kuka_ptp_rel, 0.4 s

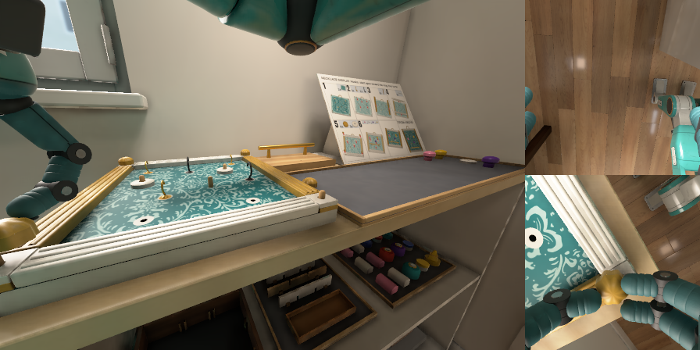R joints 118 24 -70 108 -88 95 138, 341 89 850, -1 -2 -100, -88 47 0, 14, tips 0 -17 129, 12 14 130, -12 13 131. L joints 97 124 -53 131 -65 93 -52, 329 396 954, -2 8 -100, 2 -100 -8, 126, tips 0 75 145, 12 -74 147, -12 -74 147. Torso joints 356. Base. Head -23 17. Camera 177 -36 923, 88 -37 -29, -39 -92 0

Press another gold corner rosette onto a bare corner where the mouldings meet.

R: PTP_REL {A1 0.30, A2 4.17, A3 -2.78, A4 -6.76, A5 4.46, A6 3.16, A7 -19.71}
R: GRIP(0.0)
L: PTP_REL {A1 -0.04, A2 0.11, A3 -0.12, A4 0.04, A5 -0.03, A6 -0.14, A7 -0.10}
L: GRIP(126.0)
